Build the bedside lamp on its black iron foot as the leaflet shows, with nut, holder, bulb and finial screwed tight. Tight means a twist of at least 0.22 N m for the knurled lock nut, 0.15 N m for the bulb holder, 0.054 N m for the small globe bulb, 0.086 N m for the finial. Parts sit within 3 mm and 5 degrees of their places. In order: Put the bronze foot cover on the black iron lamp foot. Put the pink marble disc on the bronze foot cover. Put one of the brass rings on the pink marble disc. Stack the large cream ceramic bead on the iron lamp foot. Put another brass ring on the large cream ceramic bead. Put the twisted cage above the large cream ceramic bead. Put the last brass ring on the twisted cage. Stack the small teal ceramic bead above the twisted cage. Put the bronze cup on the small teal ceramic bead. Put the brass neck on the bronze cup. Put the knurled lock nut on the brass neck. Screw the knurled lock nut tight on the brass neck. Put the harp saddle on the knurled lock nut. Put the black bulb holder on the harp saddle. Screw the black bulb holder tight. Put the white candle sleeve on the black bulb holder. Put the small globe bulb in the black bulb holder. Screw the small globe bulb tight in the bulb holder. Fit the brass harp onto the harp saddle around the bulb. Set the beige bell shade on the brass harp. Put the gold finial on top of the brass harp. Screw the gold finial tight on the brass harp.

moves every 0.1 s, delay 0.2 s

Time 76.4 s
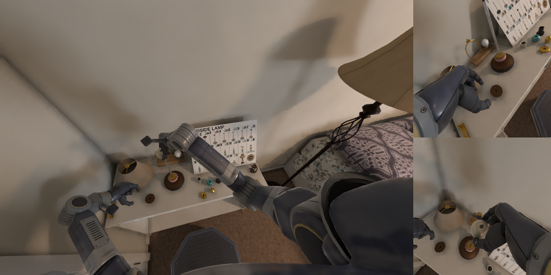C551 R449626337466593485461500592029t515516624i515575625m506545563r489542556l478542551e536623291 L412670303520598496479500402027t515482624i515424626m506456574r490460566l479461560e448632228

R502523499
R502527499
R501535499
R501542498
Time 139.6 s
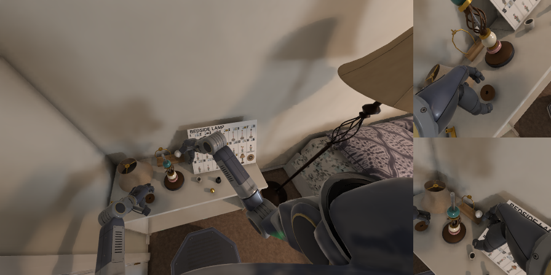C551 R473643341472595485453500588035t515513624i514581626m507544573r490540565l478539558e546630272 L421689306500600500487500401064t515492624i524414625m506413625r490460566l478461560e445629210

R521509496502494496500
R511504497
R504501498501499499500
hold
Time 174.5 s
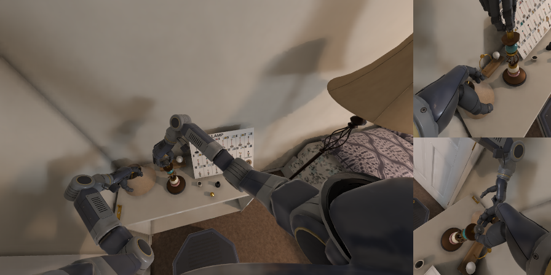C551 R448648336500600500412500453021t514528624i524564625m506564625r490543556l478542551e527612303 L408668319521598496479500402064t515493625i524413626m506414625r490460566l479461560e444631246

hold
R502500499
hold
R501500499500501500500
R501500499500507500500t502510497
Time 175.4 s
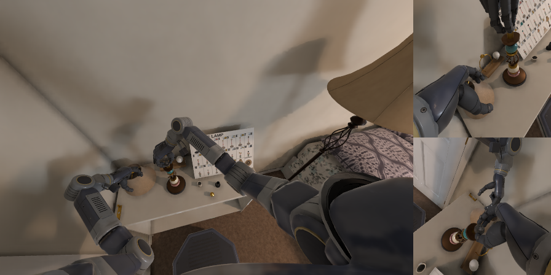C551 R448649336500600500406500466021t514528624i524564625m506565625r490543556l478542551e528614301 L408668319521598496479500402064t515493625i524413626m506414625r490460566l479461560e444631246

R502501499501546500500
R502501499500548500500
R502500499500549500500
R502500499500549499500
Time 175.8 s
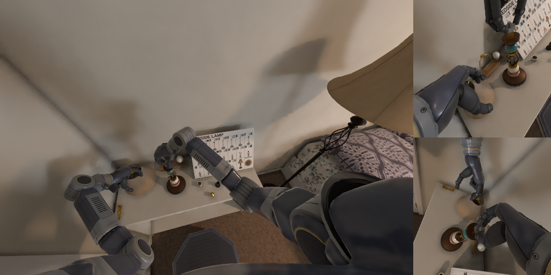C551 R448649336500600500404500528021t514529624i524564625m506565625r490543556l478542551e533623290 L408668319521598496479500402064t515493625i524413626m506414625r490460566l479461560e444631246

R502501499500549499500
R502501499501549499500
R503500499501549499500
R503500499500549499500
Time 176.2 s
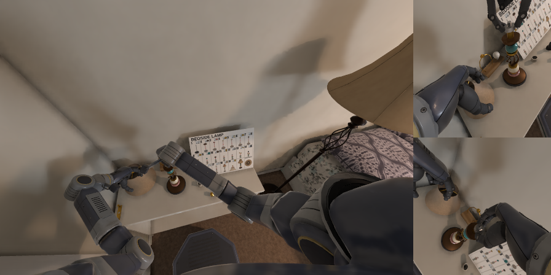C551 R448649336500600499440500580021t515529624i524564625m506565625r490543556l478542551e530626283 L408668320521598496479500402064t515493625i524413626m506414625r490460566l479461560e444631246

R502500499500549500500e465482509
R502500499500549500500
R503500499500549499500
R503500498500549499500
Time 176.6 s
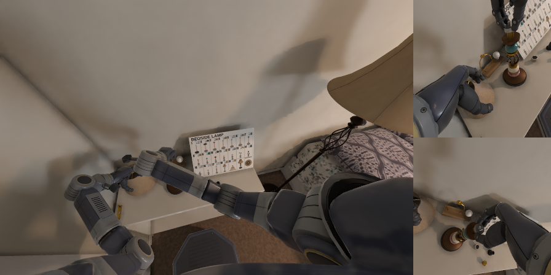C551 R448649336499600500519500598021t516528624i524564625m506565625r490543556l478542551e518621284 L408668320521598496479500402064t515493625i524413626m506414625r490460566l479461560e445631246

R502500498500545500500
R502500498500528500500
hold
hold
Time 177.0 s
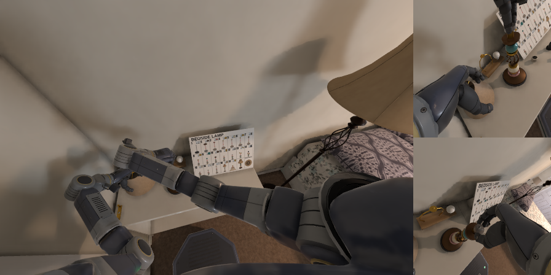C551 R449649336500600501577500564021t516528624i524564625m506564625r490543556l478542551e500608286 L408668319521598496479500402064t515493625i524413626m506414625r490460566l479461560e445631246

hold
hold
Rt500506498i500497499m500497499
Rt500501500i500499500m500499500
Rt500499500i500501500m500501500
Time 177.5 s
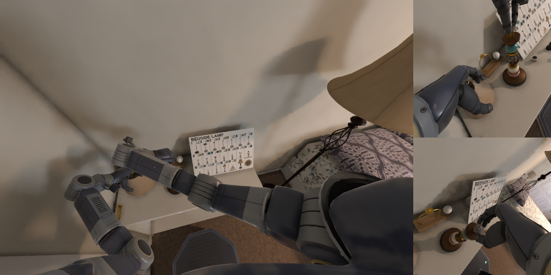C551 R449649336500600501579499561021t516528624i524564625m506564625r490543556l478542551e498606286 L408668319521598496479500402064t515493625i524413626m506414625r490460566l479461560e445631245

R502500498499497501500t500498500i499503500m500503500
R502499500499480501500t500497500i500504500m500504500
R501498501500461500500t500496500i500504500m500505500
R501499500500452500500
R501499499500451501500t499499500i500503500m500503500r500499502l500499501
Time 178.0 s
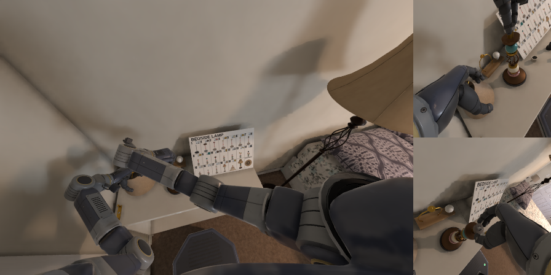C551 R449649336500600500571500571026t516525624i524567625m506567625r490543556l478542551e501609286 L408668319521598496479501402064t515493625i524413626m506414625r490460566l479461560e445631246

R500500499500452501500t499499500m500502500r500498504l501497503
R500500499500452500500r500499503l501498505
R500499499500452500500r500499506l500499503
R501499499500452501500l500500502
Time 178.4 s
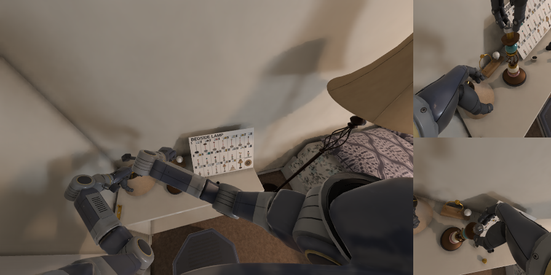C551 R448649336500600499505501600033t516522624i524571625m506571625r490542558l478540552e518621284 L408668320521598496479500402064t515493625i524413626m506414625r490460566l479461560e444631246

R501500499500452501500r500499505l500500502
R501499500500452501500r500500502
R501499500500451501500r500500502l501500502
R501499500500451501500
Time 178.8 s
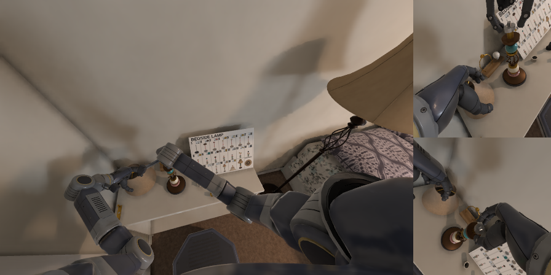C551 R448649336501600500437501578034t515522624i524571625m506571625r490540564l478539556e530625283 L408668320521598496479500402064t515493625i524413626m506414625r490460566l479461560e444631246

R501500499499452500500l501500502
R501500499499452500500
R501499499499451500500
R501499499499451500500l500500501
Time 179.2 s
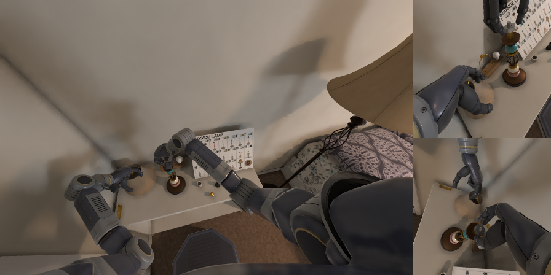C551 R448649336501600500401500515034t515522624i524571625m506571625r490540566l479539558e532622291 L408668320521598496479500402064t515493625i524413626m506414625r490460566l479461560e444631246

R501499499499452500500
R501498499499455501500
R501497499499472501500
hold
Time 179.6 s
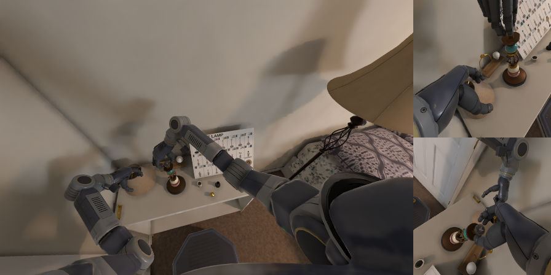C551 R448650336501600500417501445034t515522624i524571625m506571625r490540566l479539559e525610305 L408668319521598496479500402064t515493625i524413626m506414625r490460566l479461560e444631246

R502499498500499500500
hold
Rt500503500i500496500m500497500
Rt500504500i500495500m500496500
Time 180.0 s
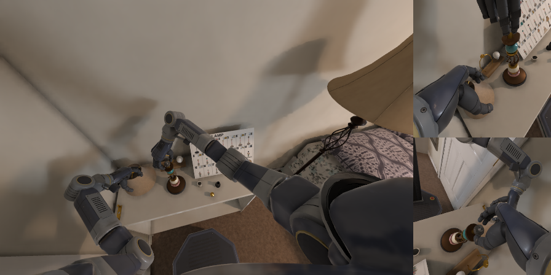C551 R448649336500600499433499426034t515522624i524571625m506571625r490540566l479539560e521604308 L408668319521598496479500402064t515493625i524413626m506414625r490460566l479461560e445631245

Rm500496500
Rt500503500i499495500m500496500
Rt499499500i500495500m500496500
Ri500495500m500496500
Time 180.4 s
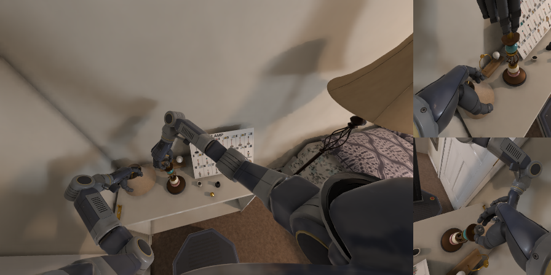C551 R448649336500600499433500426027t516525624i524567625m506568625r490540566l479539560e520604308 L408668319521598496479500402064t515493625i524413626m506414625r490460566l479461560e444631245

Ri500495500m500496500
Rt500499500i500494500m500501500
Rt500504499i499498499m500499499
Rt501509499i499497499m500497499r500500498l500500498
Ri499497498r500500497l501500497
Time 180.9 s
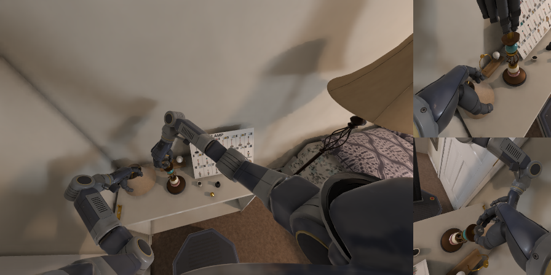C551 R448649336500600499433499426024t515523624i524561626m506564625r490540566l479539560e520604309 L408668319521598496479501402064t515493625i524413626m506414625r490460566l479461560e444631246

Rt500506499m500498499
Rt500506499m500497499r500500497l501501497
Rr500500497
Rl500500498
Rm500496499r500500497l500500498
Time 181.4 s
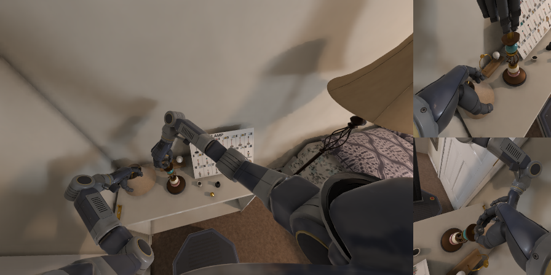C551 R448649336500600500433500426022t515526624i524561625m506564625r490540563l479539556e520604309 L408668319521598496479500402064t515493625i524413626m506414625r490460566l479461560e444631246

Rl500500498
Rt500507498r500501497l500501498
R501500499500503500500l500501498
R501500500501519500500r500501498
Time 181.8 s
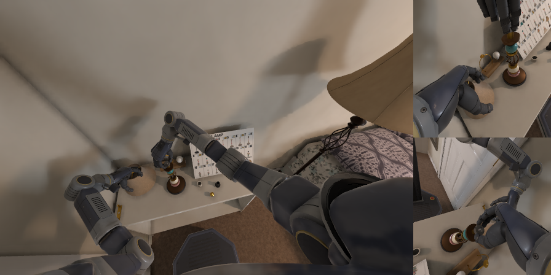C551 R448649336500600500433500426022t515526624i524561625m506564625r490540559l479540553e520604309 L408668319521598496479500402064t515493625i524413626m506414625r490460566l479461560e444631246

R501500500501537500500i499496499r500501498l500501499
R502500499500545500500e527532476
R502500500500546500500t501509499i499494499m499495498r499501499l500501499
R501500500500545500500i499494498r499502499
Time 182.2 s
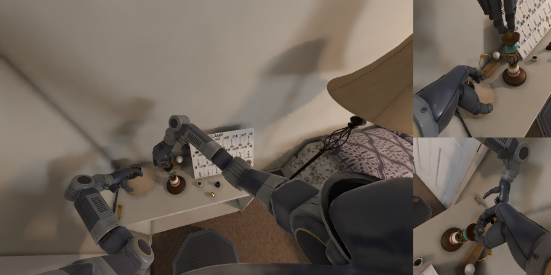C551 R448649336500600500410500456021t514526624i524562625m507564625r490542557l478541551e526611304 L408668319521598496479500402064t515493625i524413626m506414625r490460566l479461560e444631246

R501500500500546500500m500494497
R502500500500546500500t502508498r500501500
R502500500500546500500
R502500500500546500500
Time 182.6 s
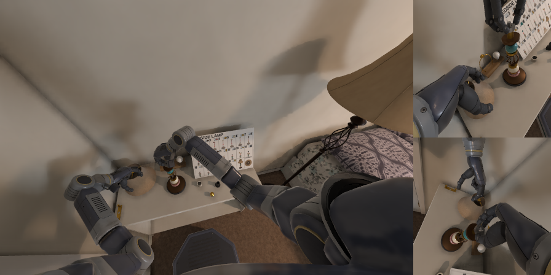C551 R448649336500600500403500524021t514527624i525561625m506564625r490543556l478542551e533622292 L408668320521598496479500402064t515493625i524413626m506414625r490460566l479461560e444631246

R502500499501546500500
R503500499501546499500
R503500499500546499500
R502500499500546499500
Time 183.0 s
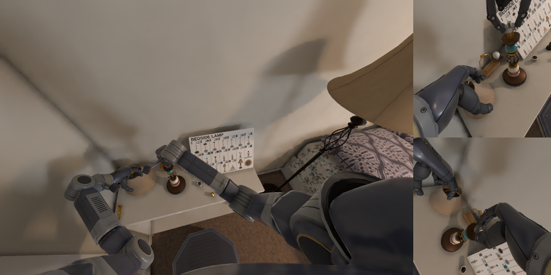C551 R448649336499600500441500580021t514527624i525562625m507564625r490543556l478542551e532625284 L408668320521598496479500402064t515493625i524413626m506414625r490460566l479461560e444631246

R503500499500546499500
R503500499500546499500
R503499499500546499500
R503499498500546500500
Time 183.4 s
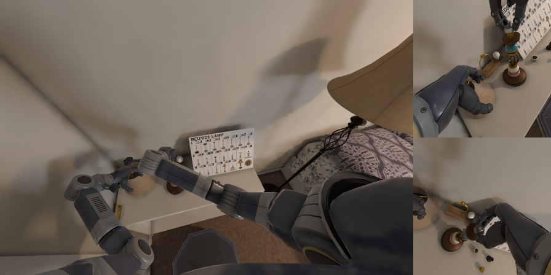C551 R448649336500600500506500600021t515527624i525562625m507564625r490543556l478542551e521622284 L408668319521598496479500402064t515493625i524413626m506414625r490460566l479461560e445631246

R503499498500543500500
R503499498500527499500
hold
hold
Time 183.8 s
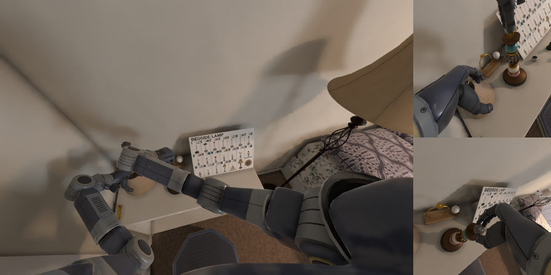C551 R449649336500600500565500576021t515527624i525562625m507564624r490543556l478542551e504612285 L408668319521598496479500402064t515493625i524413626m506414625r490460566l479461560e445631245

hold
Rt501504499i499497499m500497499
Rt500501500i500500501m500501500
Rt500499500i500502500m500502500
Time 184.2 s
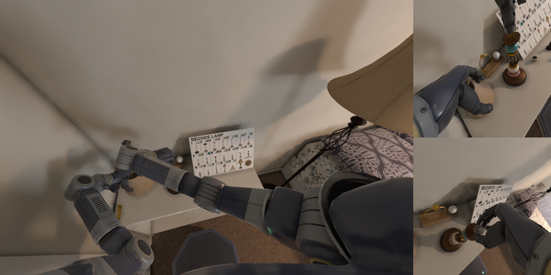C551 R449649336500600500567499574021t515527624i525562625m507563624r490543556l478542551e502610285 L408668319521598496479500402064t515493625i524413626m506414625r490460566l479461560e445631245

R502500498499496500500t499497500i500503500m500503500
R501500499499480501500t499496500i500503499m500504500
R501500500500462501500t499495500i500508499m500505500r500499502l500499501
R501500499500454500500t500498500i499507500m500505501r500500504l501497503
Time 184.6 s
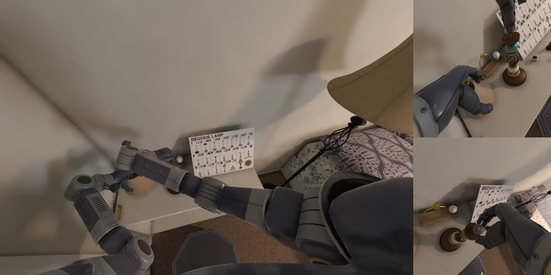C551 R449649336501600500563500578026t516524624i525565626m507566624r490543556l478542551e503610286 L408668319521598496479500402064t515493625i524413626m506414625r490460566l479461560e445631246

R501499498500453500500i499505500r500499504l500499504
R501499499500453501500t500501500r500497504l501499503
R500500499500453501500r500497504l501499506e534514499
R500500499500453500500r500499504
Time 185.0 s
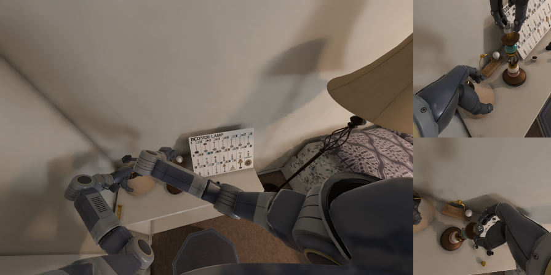C551 R448649336500600500499500600035t515521624i524572625m507571625r490542560l478540554e517621284 L408668320521598496479500402064t515493625i524413626m506414625r490460566l479461560e444631246

R501499499500453500500r500500504
R501499499500453501500r500500502
R501500499500453501500r500500502
R501499500500453501500
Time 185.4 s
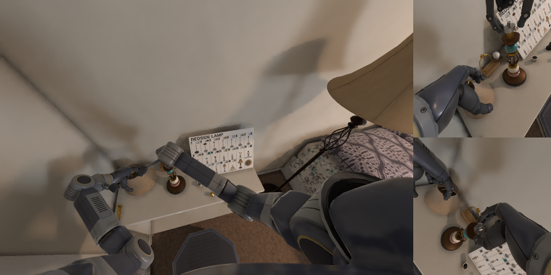C551 R448649336501600500434501575035t515522624i524572625m507571625r490540565l479539559e530625284 L408667320521598496479500402064t515493625i524413626m506414625r490460566l479461560e444631246

R501499500499453500500
R501499500499453500500
R501500499499453501500
R501499499499453500500
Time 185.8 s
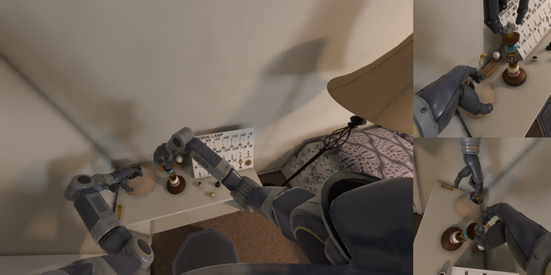C551 R448649336501600501401501513035t515522624i524572625m507571625r490540566l479539559e533622291 L408667320521598496479500402064t515493625i524413626m506414625r490460566l479461560e444631246

R502499499499453500500
R501499499499453500500
R501498499500456500500
R501497499500473501500
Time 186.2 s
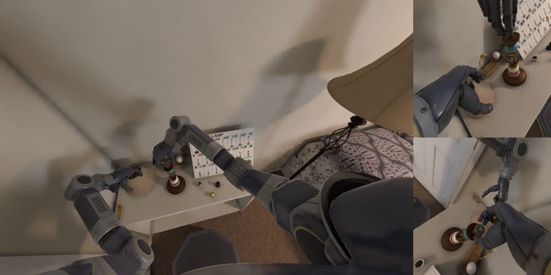C551 R448649336500600500417500444035t515522624i524572625m507571625r490540566l479539559e527612304 L408667319521598496479500402064t515493625i524413626m506414625r490460566l479461560e444631246

hold
R502499498500499500500
hold
Rt500504500i500497500m500495500
